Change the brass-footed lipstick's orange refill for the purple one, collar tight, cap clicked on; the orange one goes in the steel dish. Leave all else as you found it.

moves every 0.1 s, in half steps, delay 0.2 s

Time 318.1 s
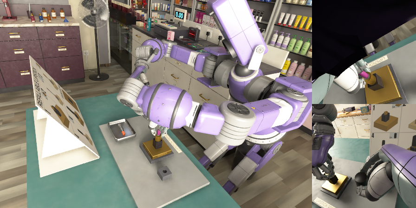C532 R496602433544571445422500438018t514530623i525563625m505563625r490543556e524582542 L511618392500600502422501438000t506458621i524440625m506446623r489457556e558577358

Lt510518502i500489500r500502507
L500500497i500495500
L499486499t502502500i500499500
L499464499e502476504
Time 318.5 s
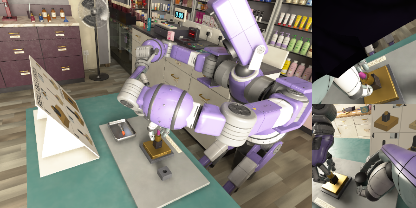C532 R496602432544571445422500438018t514530623i525563625m505563625r490543556e524582542 L512618391500600501422501438036t514479624i524428625m506428625r490460565e558576357

L501444499499496501500e499464504
L504436496500492500500e508464500
L508444488500482500500
Rt504527490i497483494 L515468478500470500500
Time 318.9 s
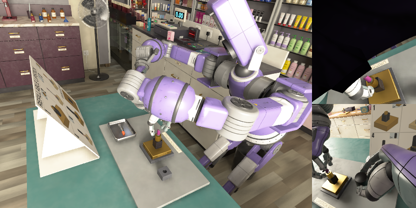C532 R496602432544571445422500438018t514530623i525563625m505563625r490543556e524582542 L511610390500600500423500436037t515479624i524428625m506428625r490460566e558572358

R505496486501502501500 L521486465500452500500
R513490466503504503500 L532490451500432500500
R523484440504506504500 L539490440500418500500e600496407
R531478417505508507500t504526490i496484494m501490496 L544490435501408499500e617494409
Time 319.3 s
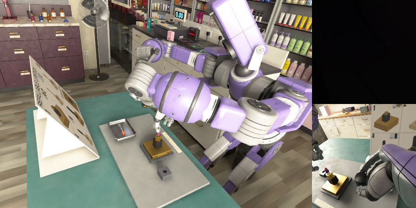C532 R496602431543571445421500438018t514530623i525563625m505563625r490543556e524582541 L515603385500600500443499418036t515479624i524428625m506428625r490460566e564569351

R535476407506510508500 L544490435503406497500e624498422
R537478401506510508500t504525491m500491496 L544492432507404495500e629500434
R539484402503510506500 L541494435512408490500
R542492402502506504500 L543498436519408485500
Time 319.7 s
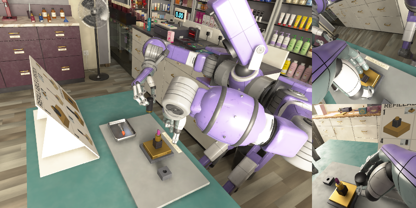C532 R502598413536575445418498443018t514530623i524563625m506563625r490543556e514578530 L524601372501600500505500400036t515479624i524428625m506428625r490460566e587568332

R535500418e468480411 L540504439529412480500
R526506440500502500500 L540506442536416479500
R517506464 L540510445542418476500e604524490
R508502486 L539512446546420474500e600524498
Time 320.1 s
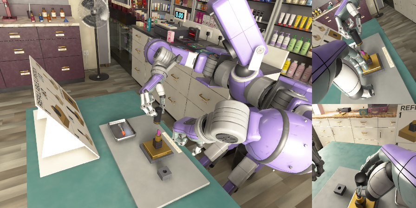C532 R510597395533577446416497446018t514530624i524563625m505563625r490543556e504573510 L533601359507598519566510426036t515479624i524428625m506428625r490460566e612571324

L539514446547422476500e596526505
L542516449547424476500
L538514456544434478500
R500500500 L530512465536444482500
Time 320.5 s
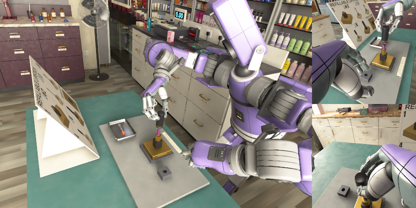C532 R511597391532577445416497446018t514530624i524563625m505563625r490543556e503573505 L541603349502584554597511479036t515479624i524428625m506428625r490460566e633577323

L518508478522466488500
L508504491510486495500
hold
hold
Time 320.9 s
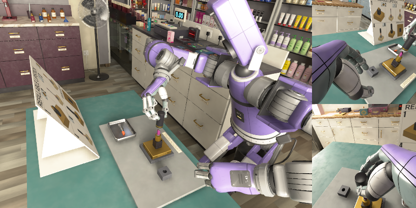C532 R511597391532577445416497446018t514530624i524563625m505563625r490543556e503573505 L546605343490571570599500515036t515479624i524428625m506428625r490460566e647581325

R500502500
R499508499503500497500
R496518499504500496500
R496528499504500496500
R499532499
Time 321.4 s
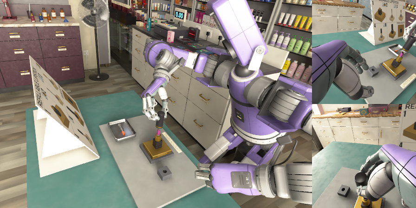C532 R511598391533577446416498446018t514530624i524563625m505563625r490543556e503573505 L546605343490570570599500515036t515479624i524428625m506428625r490460566e647581326

R500532500
R501528501
R501516501
R500506500
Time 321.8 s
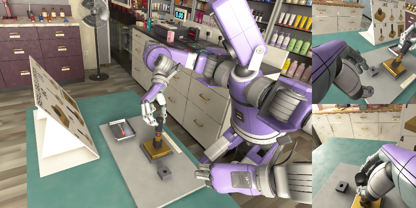C532 R511604391535577447416501446018t514530624i524563625m505563625r490543556e502576504 L546605343490570570599500515036t515479624i524428625m506428625r490460566e647581325

hold
hold
R500502500499500499500
R500504500497500497500
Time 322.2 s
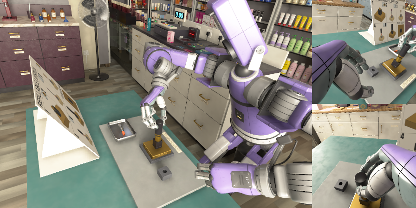C532 R511606391534577447416501446018t514530624i524563625m505563625r490543556e502577505 L546605343490570570599500515036t515479624i524428625m506428625r490460566e647581325

R500506500497500497500
R500506500
R500506500
R500506500
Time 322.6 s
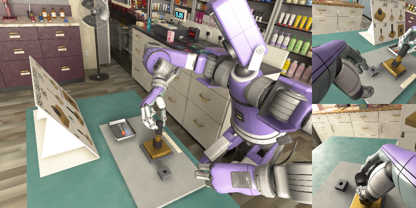C532 R511607391536576446416501446018t514530624i524563625m505563625r490543556e502578505 L546605343490570570599500515036t515479624i524428625m506428625r490460566e647581325

R500504500t505526490i497483494
hold
hold
R500512500
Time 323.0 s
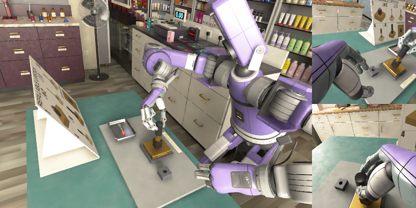C532 R511608391536576446416501446018t515530624i523563625m505563625r490543556e502579505 L546605343490570570599500515036t515479624i524428625m506428625r490460566e647581325

R500524500501500501500
R500528500t503527490i498482493
R500522500500500503500
R500518500
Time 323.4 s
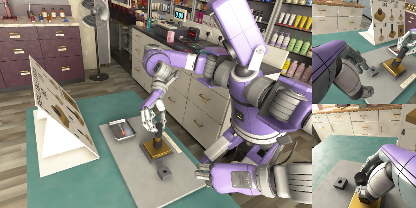C532 R511610391535576446416501446018t516530624i523563625m505563625r490543556e502580505 L546605343490570570599500515036t515479624i524428625m506428625r490460566e647581325

R500516500e500500500
hold
L499500499
R500506500
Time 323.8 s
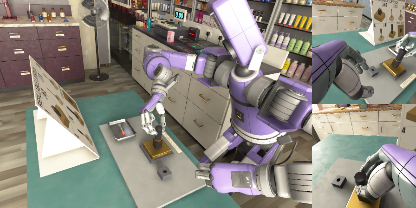C532 R511613391534576445416500446018t516530624i524563625m505562624r490543556e502582505 L546605343490570570599500515036t515479624i524428625m506428625r490460566e647581325

R500502500
R500498500
R500496500
hold
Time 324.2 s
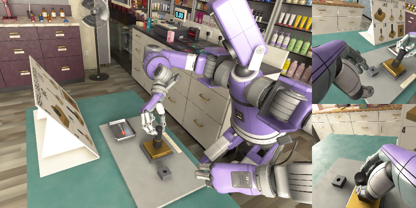C532 R511613391534577446416500446018t516530624i524563625m505562624r490543556e502581505 L546605343490570570599500515036t515479624i524428625m506428625r490460566e647581325

hold
hold
Rt502521493i498487495m500493498 Lt500503500i500496500m500496500
R500500500t500507498i499495498m500498499 Lt500509500i500491500m500491500
Rt500499500i500501500m500501500 Lt500514500i500486500m500486500
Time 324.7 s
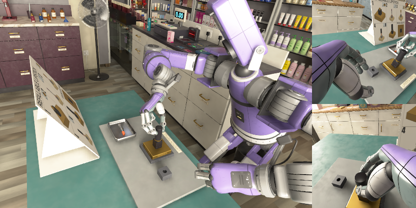C532 R511613391534577446416500446018t515530624i523563625m505562624r490543556e502581505 L546605343490570570599500515037t515479624i524428625m506428625r490460566e647581325

Rt500499500i500501500 Lt500513500i500487500m500487500
Rt500499500i500502500m500502500
R500498500t500498500i500502500m500503500
R500480500t500495500i500506500m500506500r500499502
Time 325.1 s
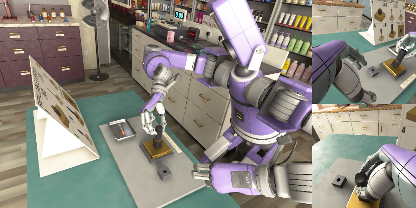C532 R511613391534577446416500446022t515527624i524565625m505564625r490543556e502581505 L546605343490570570599500515065t515493624i524413625m507413625r490460566e647581325

R497458503t500489500i500511500m500511500r500499505
R494444516t500486500i500515500m501515500r500499506
R489444533499498499500t500483500i500517500m501518500r500499505
R478460562497494497500t500487500i500513500m501514500r500499505
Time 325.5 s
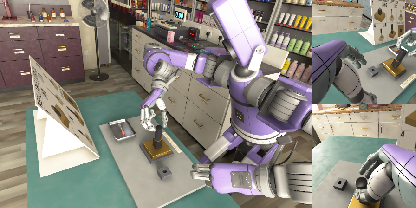C532 R511607392534577446416500446039t515520624i524574625m505573625r490542559e502579505 L546605343490570570599500515069t515495624i524411625m507411625r490460566e647581325

R471480587496492496500r500499504e538504595
R466490602496492496500e549510606
R466490602494492497500e555514597
R466492599493492496500r500500501e559518590
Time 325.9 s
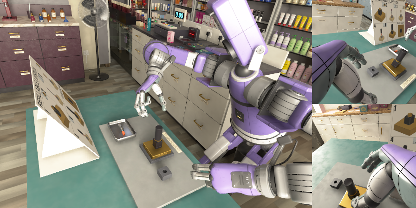C532 R506600406538575446418500443069t515505624i524589625m506589625r490540565e507577518 L546605343490570570599500515069t515495624i524411625m507411625r490460566e647581325

R467492595494492495500e557516574
R473494579497494497500e546510553
R481496556499494499500
R491498527
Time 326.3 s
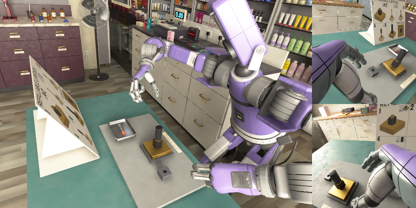C532 R499598426543571444421500439070t515504624i524589625m506589625r490540566e519580537 L546605343490570570599500515069t515495624i524411625m507411625r490460566e647581325

R496500507
hold
R500500500
hold
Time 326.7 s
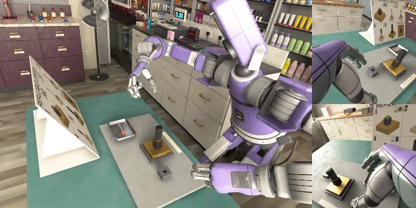C532 R497597432544571445422500438070t515504624i524589625m506589625r490540566e524581542 L546605343490570570599500515069t515495624i524411625m507411625r490460566e647581325

hold
hold
hold
hold
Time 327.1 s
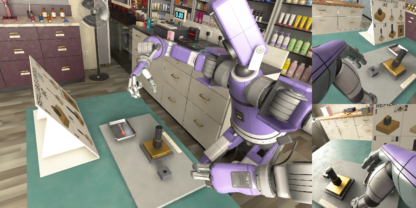C532 R498597432544571445422500438070t515504624i524589625m506589625r490540566e524581542 L546605343490570570599500515069t515495624i524411625m507411625r490460566e647581325

hold
hold
hold
hold
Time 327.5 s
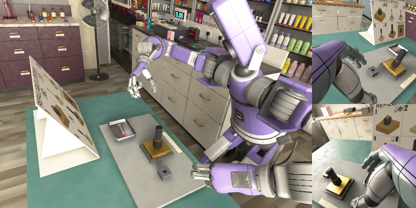C532 R498597432544571445422500438070t515504624i524589625m506589625r490540566e524581542 L546605343490570570599500515069t515495624i524411625m507411625r490460566e647581325

done
